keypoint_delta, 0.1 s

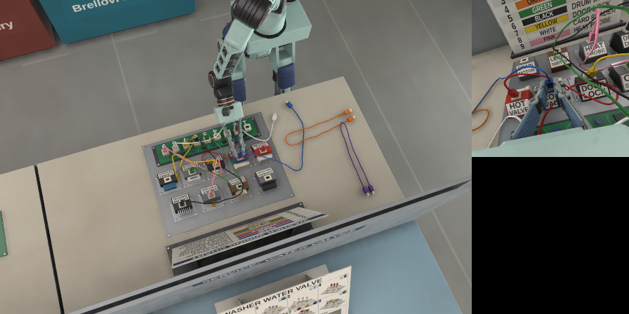R 60 1481 610, 26 55 -79, -95 0 -31, 15. Base. Camera 1550, 3 93 37, 100 -3 0

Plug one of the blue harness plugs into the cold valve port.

R500510498486505499514505509 B500500500
